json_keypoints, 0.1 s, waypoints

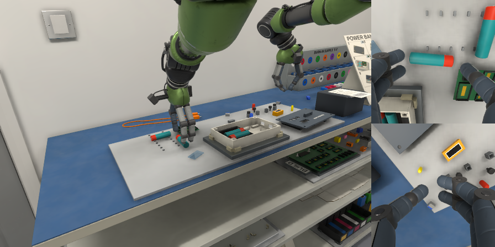R 476 -343 105, 0 0 -100, 44 90 0, 12, tips 0 -15 145, 12 14 146, -12 14 146. L 456 118 46, -1 0 -100, 100 -8 -1, 73, tips 0 46 146, 12 -45 147, -12 -45 147. Base. Camera -102 370 308, 84 -41 -36, -46 -89 -7
{"right": {"points": [476.7, -342.4, 225.2, 469.5, -357.0, 105.3, 483.5, -328.6, 105.2], "thumb": [0.0, -15.0, 145.4], "index": [11.5, 13.7, 146.3], "middle": [-11.5, 13.8, 146.3]}, "left": {"points": [457.5, 117.6, 166.5, 502.4, 113.9, 45.9, 409.6, 121.2, 47.1], "thumb": [0.0, 45.5, 145.8], "index": [11.5, -44.8, 146.7], "middle": [-11.5, -44.5, 146.7]}, "base": [0.0, 0.0, 0.000]}

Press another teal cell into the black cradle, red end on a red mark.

{"right": {"points": [476.5, -342.8, 225.3, 469.6, -357.2, 105.4, 483.7, -328.5, 105.3], "thumb": [0.0, -15.5, 145.5], "index": [11.5, 13.9, 146.2], "middle": [-11.5, 13.9, 146.2]}, "left": {"points": [457.5, 116.0, 146.3, 502.8, 112.8, 25.7, 409.4, 119.6, 26.8], "thumb": [0.0, 45.8, 145.8], "index": [11.5, -45.1, 146.7], "middle": [-11.5, -44.8, 146.7]}, "base": [-0.7, 0.5, 0.000]}
